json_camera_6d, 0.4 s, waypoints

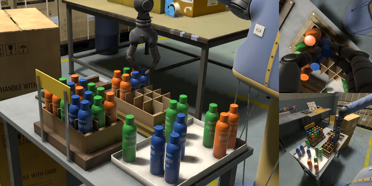R 16 -95 1534, 0 92 40, 99 7 -16, 15, tips 0 -19 176, 15 19 177, -15 18 178. Base. Camera 706, 3 -91 -40
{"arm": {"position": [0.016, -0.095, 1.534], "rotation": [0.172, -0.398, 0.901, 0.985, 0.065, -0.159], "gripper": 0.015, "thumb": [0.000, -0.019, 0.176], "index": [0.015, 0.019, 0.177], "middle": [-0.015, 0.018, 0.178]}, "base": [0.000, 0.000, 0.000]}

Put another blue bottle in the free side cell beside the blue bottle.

{"arm": {"position": [0.017, -0.097, 1.533], "rotation": [0.172, -0.398, 0.901, 0.985, 0.065, -0.159], "gripper": 0.021, "thumb": [0.000, -0.023, 0.176], "index": [0.015, 0.022, 0.178], "middle": [-0.015, 0.023, 0.178]}, "base": [0.000, 0.000, 0.000]}
